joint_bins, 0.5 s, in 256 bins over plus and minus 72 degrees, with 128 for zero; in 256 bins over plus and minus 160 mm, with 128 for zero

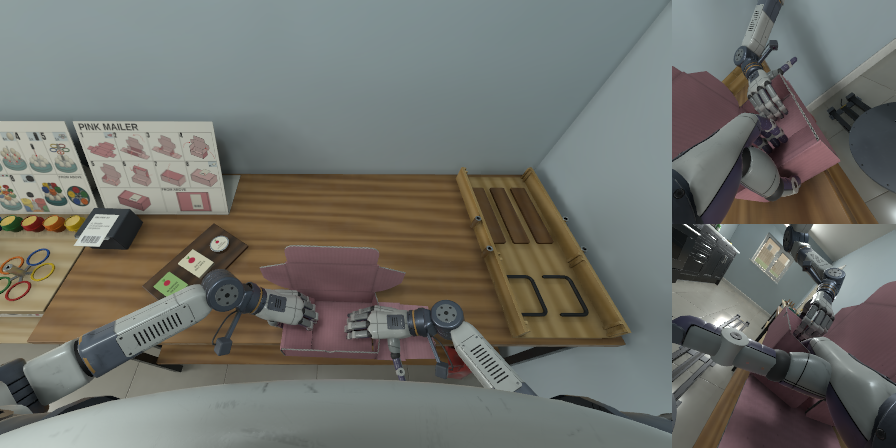R joints -12 25 -23 92 91 -61 -99, 294 -70 778, 3 49 -87, 2 87 49, 69, tips 122 1 31, 21 84 125, 5 85 126, -12 85 122, -29 92 108. L joints 12 47 -54 110 73 -49 -57, 310 102 827, -1 -11 -99, 4 99 -11, 52, tips 15 -16 124, 21 -82 125, 4 -83 125, -12 -79 122, -28 -80 110. Torso joints 825. Base. Head 0 54. Camera 121 -1 1526, 58 0 -81, 0 -100 0

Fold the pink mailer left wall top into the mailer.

128 128 128 128 128 128 128 143 128 128 128 128 128 128 127 126 126 128 128 128 128 128 128 128 128 127 127 124 127 130 98 128 123 127 128 132 127 128 132 127 128 130 128 128 132 128 128 128 128 128 128 128
